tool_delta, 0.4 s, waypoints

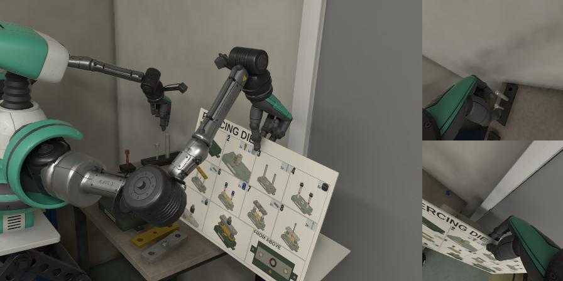R 131 504 1088, -14 98 -12, 78 18 59, 0, tips 16 39 124, 24 50 126, 6 52 124, -10 43 56, -22 42 51. L -134 735 1727, 4 100 -2, -16 -1 -99, 15, tips 15 -26 124, 15 -68 125, 6 -44 74, -10 -41 66, -21 -39 59. Base. Camera 907, 2 42 91, 100 -4 0

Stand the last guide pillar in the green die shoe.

R500499498t509536480i492478488m498486492r500499500l501499501 L502447520501496491501t501500500i500500500m500500500r500500500l500500500
